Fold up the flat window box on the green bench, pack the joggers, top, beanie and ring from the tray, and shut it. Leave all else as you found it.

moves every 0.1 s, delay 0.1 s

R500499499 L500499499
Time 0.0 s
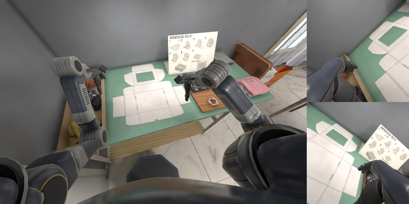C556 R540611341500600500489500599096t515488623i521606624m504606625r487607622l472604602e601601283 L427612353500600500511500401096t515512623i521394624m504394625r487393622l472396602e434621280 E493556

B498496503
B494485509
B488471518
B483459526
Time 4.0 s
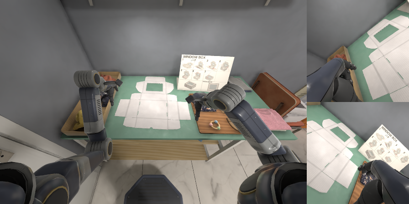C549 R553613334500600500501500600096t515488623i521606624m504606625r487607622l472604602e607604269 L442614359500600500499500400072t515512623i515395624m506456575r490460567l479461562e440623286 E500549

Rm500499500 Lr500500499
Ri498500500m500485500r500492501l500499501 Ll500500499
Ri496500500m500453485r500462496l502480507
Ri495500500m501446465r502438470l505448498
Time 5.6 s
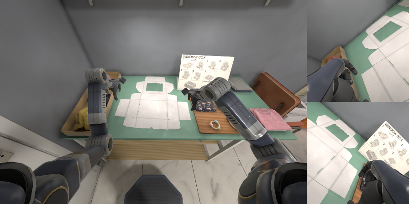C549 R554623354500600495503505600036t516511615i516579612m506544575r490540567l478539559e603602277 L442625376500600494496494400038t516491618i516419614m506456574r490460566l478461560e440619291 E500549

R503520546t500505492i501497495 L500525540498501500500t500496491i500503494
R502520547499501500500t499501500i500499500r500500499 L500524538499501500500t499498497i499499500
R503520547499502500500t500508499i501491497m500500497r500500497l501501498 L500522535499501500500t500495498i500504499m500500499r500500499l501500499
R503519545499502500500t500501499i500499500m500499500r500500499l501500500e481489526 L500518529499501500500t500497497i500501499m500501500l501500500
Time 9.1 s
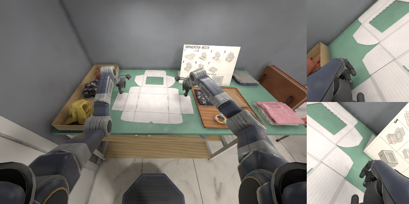C549 R557640392499599490507510599028t516517606i516576608m506544575r490540566l478539560e587594299 L442640399500599489493489401028t516483607i516424607m506456574r490460566l479461559e440605303 E500549

R501517497 L501516497
R501521496 L501522497
R500519497 L501520497
R500516498 L500515497
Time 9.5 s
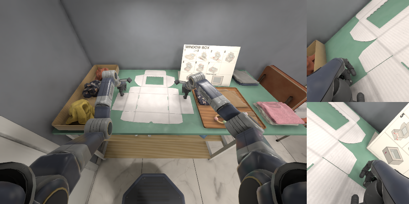C549 R557648391499599489507511599028t516517606i516576608m506544575r490540566l478539560e586597297 L443648398500599489493489401028t516483607i516424607m506456574r490460566l479461559e440608301 E500549

R500511498 L500511497
R500507497i500501500 L500506498
hold
L500505498499500501500
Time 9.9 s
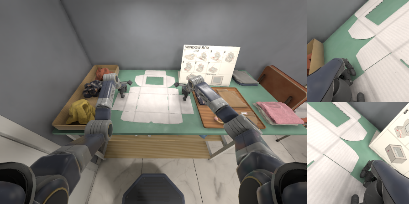C549 R557650391499600491506509599028t516517606i517576606m506544575r490540566l478539560e586599297 L443650399500600491493491401027t516483607i516424606m506456574r490460566l479461559e441609302 E500549

Ri499501502 Li499499502
Ri499501503
R499503496 L500503495
R499501492 L499502492i499498503
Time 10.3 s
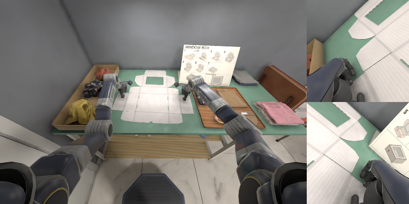C549 R557650391499600491507509599028t516517606i516576607m506544575r490540566l478539560e586599297 L443650399499600491494491401028t516483607i516423607m506456574r490460566l479461559e441609301 E500549

R499501490i499501503 L499501490
R500502490 L499502489
R500503490 L499503490
R500503490 L499503490i500501501
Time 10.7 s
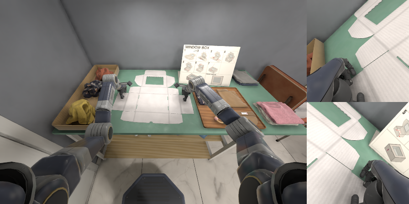C549 R557649388499600491507509599029t516517606i516578608m506544575r490540566l478539560e588600294 L443649396499600491494491401028t516483607i516422608m506456574r490460566l479461559e441612299 E500549

R500503488i500499501 L500503487
R499504483 L500504482i500502501
R499503477i500498500e510506487 L500504476
R500503471498499500500 L500503470499499500500i500502500
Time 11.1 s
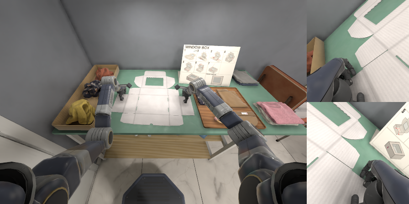C549 R557649382499600491507509599028t516517606i516578608m506544575r490540566l478539560e591603290 L442649389499600491494491401028t516483607i516423608m506456574r490460566l479461559e441617293 E500549

R500503468 L500503466
R500503465 L500503463
R500503463 L500503460
R499502461498499500500e509512474 L500503459498499500500
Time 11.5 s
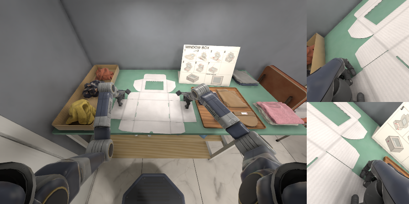C549 R557649368499600491506509599028t516517606i516576608m506544575r490540566l478539560e596609280 L443649374499600492495492401027t516483607i516424608m506456574r490460566l479461559e441626282 E500549

R499502461i500499501e509511474 L499502459
R500502463499499500500e506512474 L499502460
R500502465e504512474 L499503462
R500502467 L500503465
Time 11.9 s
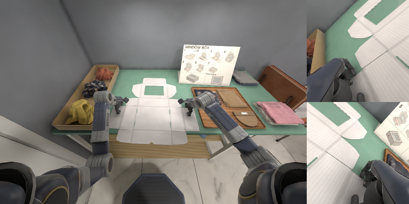C549 R557649353499600491505509599028t516517606i516576608m506544575r490540566l478539560e598614268 L442649358499600491495491400027t516483607i516424607m506456574r490460566l479461559e442632269 E500549

R499502472498499500500 L500502470498499500500
R499502477 L500502475
R499502482 L499503481
R499502487 L499503487i500500501
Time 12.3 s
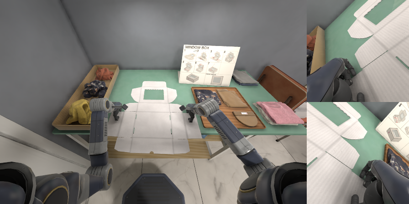C549 R556649344499600491504509599028t516517606i516576608m506544575r490540566l478539560e598617260 L442649348499600491496491400027t516483607i516424607m506456574r490460566l479461559e443635261 E500549

R500502492i500500501 L500502492
hold
Ri500501500
Li500500501
hold
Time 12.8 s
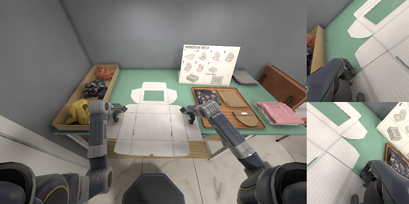C549 R556649342499600490504510599028t516517606i516576607m506544575r490540566l478539560e598618259 L442649347499600491496491401028t516483607i516424607m506456574r490460566l479461559e443635260 E500549

R499497499 L500498499
R499491502 L500492501i500499501
R499484509501499499500 L501484509500501499500
R497479518502497500500e506485522 L503479518502503499500i500500499
R495477527503495500500e505482528 L506478526504505500500
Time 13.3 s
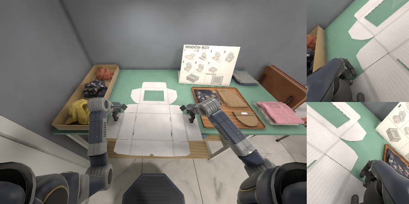C549 R556645345500600491503509600028t516517606i516577608m506544575r490540566l478539560e600614264 L443645350500600490495490401028t516483607i516423608m506456574r490460566l479461559e442633266 E500549

R494477533504494500500e502481530 L508477532505506500500
R494478533505494500500e500483528 L508478533504506499500
R494480531505495500500e499484524 L507480530504505499500
R495483525504496501500 L506483524504504500500
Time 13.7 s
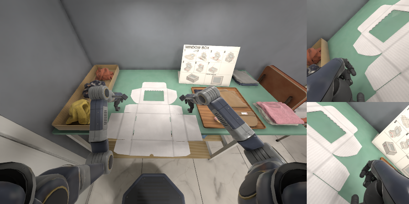C549 R554635359500600496494504600028t516517606i516577608m506544575r490540566l478539560e600606276 L446635363500600496487496401028t516483607i516424607m506456574r490460566l479461559e441628279 E500549

R496487518503497501500 L504487518503503500500
R498492510502498500500 L502492510502502500500
hold
L500499500
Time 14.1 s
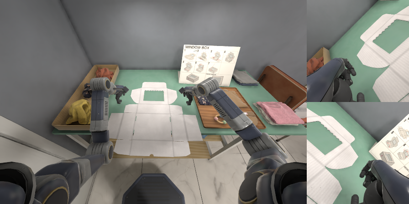C549 R553631367500600499490501600028t516517606i516577608m506544575r490540566l478539560e600604280 L448631370499600499483499402028t516483607i516424607m506456574r490460566l479461559e441625283 E500549

R500500499501500500500
hold
hold
B496500500
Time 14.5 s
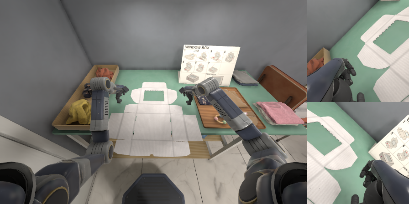C549 R553631367500600500490500600028t516517606i516577608m506544575r490540566l478539560e600604280 L448631371499600500483500402028t516483607i516424607m506456574r490460566l479461559e441625283 E500549

B486501499
B472502498
B458503497
B448504497
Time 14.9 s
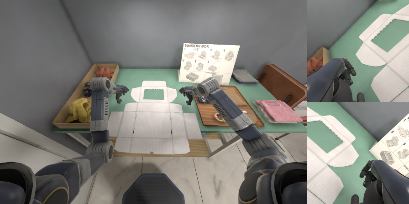C550 R553631365500600499490501599028t516517606i516577608m506544575r490540566l478539560e600604275 L448631369499600499483499402028t516483607i516424607m506456574r490460566l479461559e441625278 E500549

B442504497
B440504496
B441504496
B447504497
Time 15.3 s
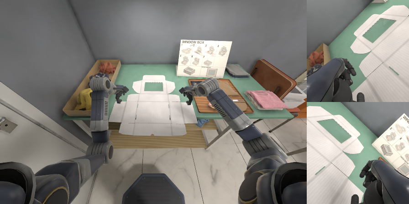C549 R553631367500600500490500600028t516517606i516577608m506544575r490540566l478539560e600604277 L448631371499600500483500402028t516483607i516424607m506456574r490460566l479461559e441625281 E500549

B455503498
B466502498
B479501498
hold
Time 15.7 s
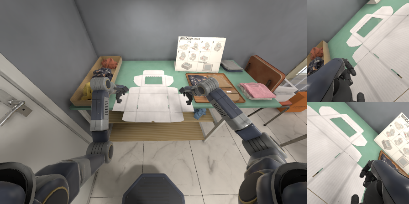C549 R553631368500600500490500600028t516517606i516577608m506544575r490540566l478539560e600604281 L448631372499600500483500402028t516483607i516424607m506456574r490460566l479461559e441625284 E500549

hold
hold
hold
hold
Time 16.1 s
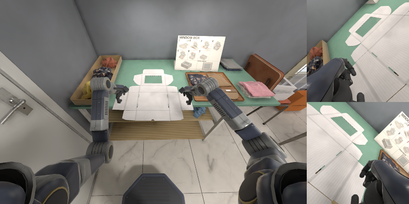C549 R553632367500600500490500599028t516517606i516577608m506544575r490540566l478539560e600604279 L448632371499600499483499402028t516483607i516424607m506456574r490460566l479461559e441625283 E500549

hold
hold
hold
hold
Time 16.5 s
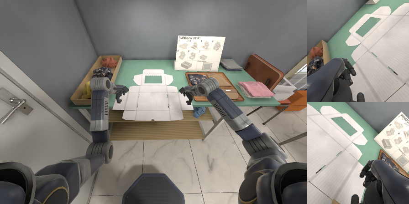C549 R553631367500600500490500600028t516517606i516577608m506544575r490540566l478539560e600604280 L448631371499600500483500402028t516483607i516424607m506456574r490460566l479461559e441625283 E500549

hold
Li500500501
Lt501503506i500496508m500500507r500501502
Lt503511514i501486516m499492528r500503515l501502508
Lt501520516i502476515m498465546r498484543l500496531
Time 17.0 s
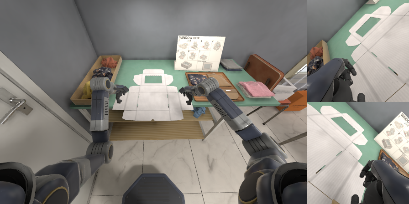C549 R553631367500600500490500600028t516517606i516577608m506544575r490540566l478539560e600604280 L448631371499600500483500402036t517487614i516416618m505456586r491462572l479462562e441625283 E500549

Lt498524509i504478506m498442539r496446551l496469547
Lt498518502i502490500m499449519r497433533l492438533
Lt498509499i503497499m500472503r500459510l493443509
Lm500490500r501484499l498470494
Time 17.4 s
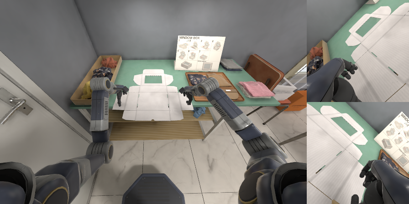C549 R553631367500600500490500600028t516517606i516577608m506544575r490540566l478539560e600604280 L448631371499600500483500402096t516512623i519397625m504397625r487401623l472406608e441625283 E500549

Lr500493499l500490495
Ll500494497
Rt500499502i500501503m500500501
Rt501495509i500507511m499501513r500500503l501499501
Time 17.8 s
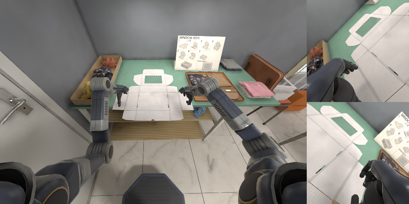C549 R553631367500600500490500600029t516517607i516577609m506544575r490540566l478539560e600604280 L448631371499600500483500402096t515512623i521397625m504394626r487394622l472397603e441625283 E500549

Rt502486515i502518516m498512534r499503528l501498516 Lr500499500
Rt499477514i503524512m498543546r497530551l499512540
Rt498477507i505518504m499553533r496563547l493546545
Rt500486501m500542513r498561523l492565522
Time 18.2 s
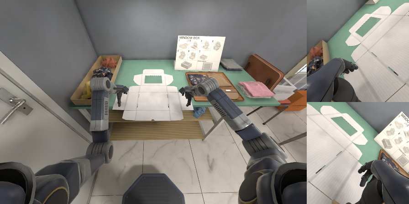C549 R553631367500600500490500600085t516494624i519604625m504582624r487570620l477554603e600604280 L448631371499600500483500402096t515512623i521397625m504394626r487393622l472396602e441625283 E500549

Rt499494499m500524501r501534503l495545502
Rr501512498l499522493
Rt499500500i500501500m500501500r500502499l501503499 Lt500497501i500499500m500501500r500501500l500501500
R496499495502499500500t499509501i500492500m500488500r500492499l500495502 L504500501500503500500t500486501i500508500m500509499r500510500l501507504
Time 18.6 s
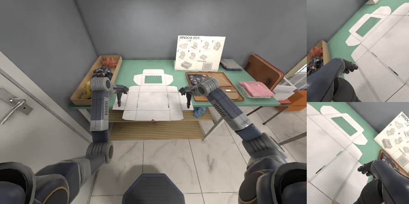C549 R553631367500600500490500600096t515488623i521603625m504604625r487606622l472602604e600604280 L448631371499600500483500402096t515512623i521397625m504394626r487393622l472397603e441625283 E500549

R490499490505498501500t500511501i500489500r500489500l500493503 L510500504500507500500t500484501i500511500m500512500r500512500l500508504
R483500484508497502500t500513501i500489500m500488500r500489500l500493503 L518500507500511500500t500488500i500511500m500512500r500511500
R479500479511497503500t500510500i500496500m500495500r500495500l500494502 L525501510500514500500t500499500i500501500m500502500r500507500l500506503
R475500475513496503500t500505500i500495500m500496500r500496500 L529501512500517500500t500488500i500507500m500506500r500507500l500505502
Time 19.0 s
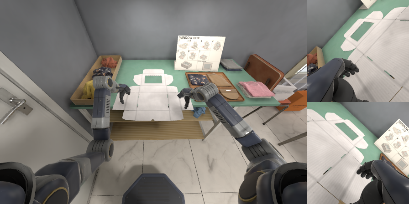C549 R546631361497599511486488598073t515503625i521591626m504590625r488593622l472592608e599611273 L455632374499600499468499405074t515496624i521408626m504407625r487407622l472407608e442623286 E500549

R473500474514495503500t500501500i500499500m500499500r500495500 L530501513501518499500t500497500i500504500r500503500l500503501
R472500473515494503500t500508500i500495500m500497500e488525464 L530501513501519499500m500505500r500503500
R471500472515494503500t500501500i501500500m500499500e485525461 L531501513500519500500m500502500
R471500472514495503500t500508500i500495500m500497500e480524458 L531501513500518500500t500502500
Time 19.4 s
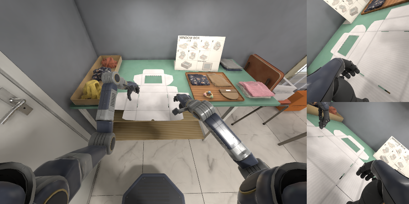C549 R534631351491594533480466592064t515508625i521587625m504587625r488588622l472589608e593622256 L469632380499600499442499418066t515493624i521412625m504412625r487412622l473412610e444617293 E500549

R472501473514495504500t500498500i500501500m500501500e479520456 L531501513501518499500
R472502475514495504500i500501500m500501500e484513457 L530500513501519499500
R472505476514495503500m500501500e493505465 L530501513500519500500
R474512480511496502500e503498477 L528505512500517500500
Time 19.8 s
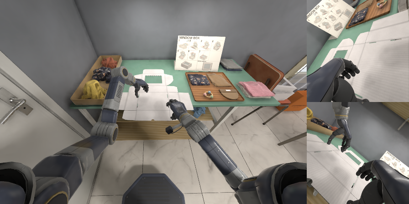C549 R521631341484584552476446581065t515507625i521587625m504588625r488588622l472589608e586629238 L482633386499600499422499438066t515494625i521412625m504412625r487412622l473412610e447608302 E500549

R478521484508496502500e506495486 L526513510501515499500
R482527490505497501500e505496493 L518520507501510499500
R488529496e502499501 L508525503
R492525505501499500500e500501509 L500524500501501500500
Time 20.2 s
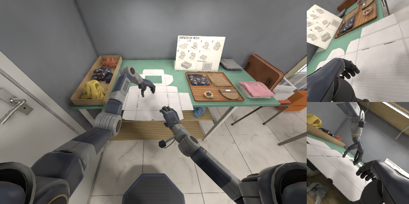C549 R513642337480579558474439575066t515507625i521587625m504588625r488588622l472589608e587627234 L490641390500600500413500451066t515494625i521412625m504412625r487412622l473412610e451602306 E500549

R495518514e495504512 L499519499
R498508519e491506514 L499510499
R499499521e491505516 L499506498
R500488517
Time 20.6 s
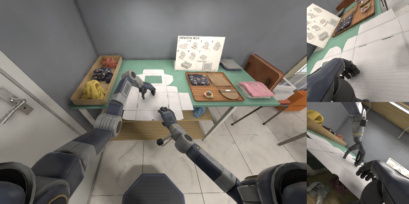C549 R512646345480579558473439574066t515507625i521587625m504588625r488588622l472589608e585629241 L490645390500600501413500451066t515494624i521413625m504413625r487412622l473412610e451603306 E500549

R500477510
R501471507e501499514
R500469508e500499517
R500472512t499503500e501497523
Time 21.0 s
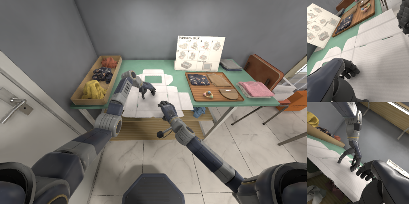C549 R512635349480579558473439574069t516504624i521587625m504588625r488588622l472589608e586629248 L490645390500600501413500451066t515494624i521413625m504413625r487412622l473412610e451603305 E500549

R500475517e503494528
R500479522t499504500e503492531 Lm500499501
R500483525e504489533 Lt500499500
R500488528t499505500e503488532
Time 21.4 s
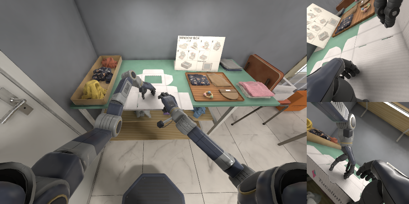C549 R512626359480579558473439574069t515504624i521587625m504588625r488588622l472589608e588625261 L490645390500600501413501451066t515494624i521413625m504413625r487412622l473412610e451603305 E500549

R500494530t499506500e501488529
R500500529e499490524
R500506528t499506500e497492520
R500511525e495495515
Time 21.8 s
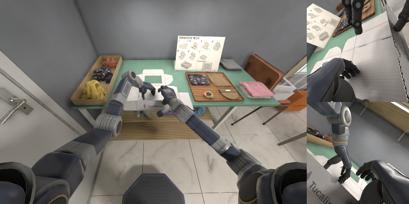C549 R512626371480579558473439574067t515506624i521587625m504588625r488588622l472589608e588620272 L490645390500600501413501451066t515494624i521413625m504413625r487412622l473412610e451604305 E500549

R500513521e494498510
R500510514t499504500e495500506
R500505505e497501502
Rt499503500e499501500
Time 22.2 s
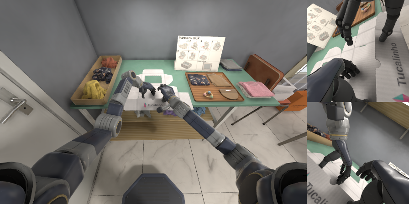C549 R512629377480579558473439574065t515507624i521587625m504588625r488588622l472589608e586619275 L490645390500600501413501451066t515494624i521413625m504413625r487412622l473412610e451604305 E500549

hold
hold
Rt499502501
hold
hold
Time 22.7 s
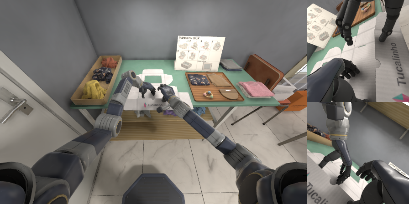C549 R512629377480579558473439574065t515508625i521587625m504588625r488588622l472589608e586619275 L490645390500600501413501451066t515494624i521413625m504413625r487412622l473412610e451604305 E500549

Rt500501500
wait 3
Rt499500500
hold
hold
Lm501499501
Rt500500499
hold
Lm501499500
hold
hold
R500498494t500500501
R500492485
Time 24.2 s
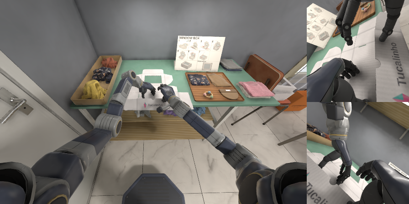C549 R513629377480579558473439574066t515507624i521587625m504588625r488588622l472589608e587620275 L490645390500600501413501451066t515494624i521412625m504412625r487412622l473412610e451603305 E500549

R500488473
R499489463t500499500 Lt499500500m500499501
R502496457500501500500e501514466
R507504455500503500500e499516456
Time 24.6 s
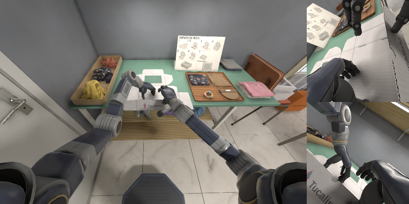C549 R513625364480579558474438574066t515506624i521587625m504588625r488588622l472589608e587624263 L490645390500600501413501451066t515494624i521413625m504412625r487412622l473412610e451604305 E500549

R515505456500505500500e499513450
R523502458499508500500e510502454
R530504461499509500500e520491458
R535509463499509500500e530481461
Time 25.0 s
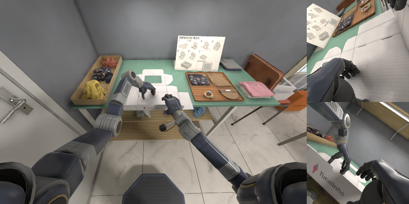C549 R521626346485578560481438576067t515506624i521587625m504588625r488588622l472589608e591626243 L490645390500600501413501451066t515494624i521412625m504413625r487412622l473412610e451604305 E500549

R537516470499507500500e539470469
R538524479e541462477
R535530488498501499500e536462486
R531531494495500499500e529466499 Lm500499501
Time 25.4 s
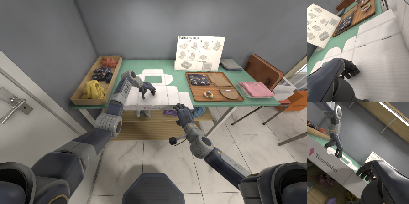C549 R537634336490578561487438577067t515506624i521587625m504588625r488588622l472589608e606612232 L490645390500600501413501451066t515494624i521412625m504413625r487412622l473412610e451603305 E500549

R522524501493500499500e523472513
R510515507493500499500e517480527
R501507508494500499500
hold
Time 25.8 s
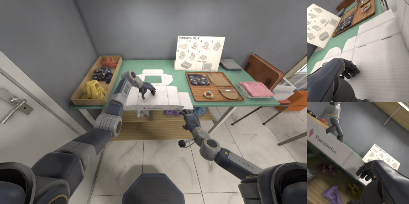C549 R544644336491584554487445583067t515506624i521587625m504588625r488588622l472589608e614603240 L490645390500600501413501451066t515494624i521412625m504413625r487412622l473412609e451604305 E500549

R499499500499500499500
R499499499
hold
R501498504498500499500
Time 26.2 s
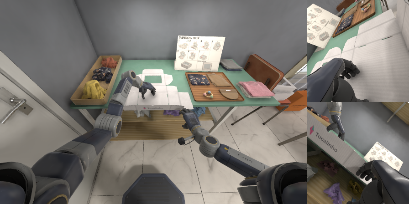C549 R544644337491585552486447584067t515506624i521587625m504588625r488588622l472589608e614602241 L490645390500600501413501451066t515494624i521412625m504413625r487412622l473412609e451604305 E500549

R505495511495499499500
R507492519494499499500
R507491526494499499500 Lm500498500
R503490530494499499500 Lt500499501
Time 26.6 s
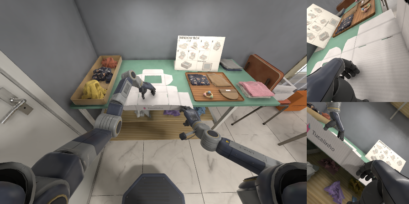C549 R547642343492589546485453587067t515506624i521587625m504587625r488588622l472589608e618593253 L490645390500600501413501451066t515494624i521412625m504413625r487412622l473412609e451604305 E500549

R497490532495500499500e499471547
R490490531495500498500
R483490528494500498500 Lm500499500
R477490523494500499500 Lt500495500i500503500m500502500
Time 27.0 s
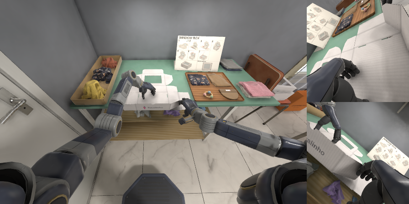C549 R545638356493592538483462591066t515506624i521587626m504587625r488588622l472589608e616581273 L490645390500600501413500451066t515494625i521413625m504413625r487412622l473412609e451603305 E500549

R472492518495500499500 Lt501488499i500507500m500504500
R469493512495500499500e478487537 Lt501480498i500511500m500506500
R467494506494500499500e477487534 Lm500505500
R470495501495500499500e479491527 Lt501491499i500504500m500501500
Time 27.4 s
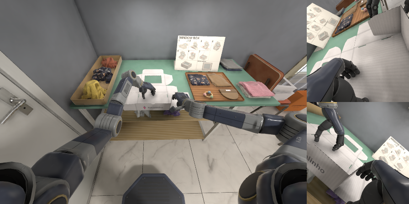C549 R533635363495595529483470594066t515506624i521587626m504587625r488588622l472589608e607574289 L490645390500600501413500451051t515484624i521417626m504417625r487412622l473412609e451603305 E500549

R476497497496500499500 Lt500503500i500501500m500498500
R484498497497500499500 Lt500508501i500499500m500497500
R492499498 Lt500510501i500498500m500497500
Lt500511501i500497500
